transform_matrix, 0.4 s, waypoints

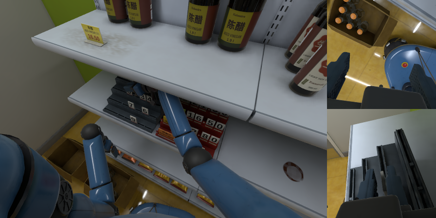R 603 307 1056, 25 85 -47, 96 -28 0, 19. L 350 386 786, 0 0 -100, 7 -100 0, 94. Base. Head 13 51. Camera 105 17 1556, 62 14 -78, 22 -98 0
right matrix: 0.136 0.960 0.246 0.603 0.451 -0.281 0.847 0.307 0.882 -0.004 -0.471 1.056; gripper: 0.019
left matrix: 0.998 0.068 0.001 0.350 0.068 -0.998 -0.004 0.386 0.001 0.004 -1.000 0.786; gripper: 0.094
base: 0.000 0.000 0.000
head: 0.221 0.886

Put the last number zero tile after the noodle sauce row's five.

right matrix: 0.126 0.960 0.252 0.605 0.443 -0.281 0.851 0.313 0.888 0.004 -0.461 1.053
left matrix: 0.999 0.053 0.001 0.349 0.053 -0.999 -0.003 0.386 0.001 0.003 -1.000 0.786
base: 0.000 0.000 0.001
head: 0.230 0.879
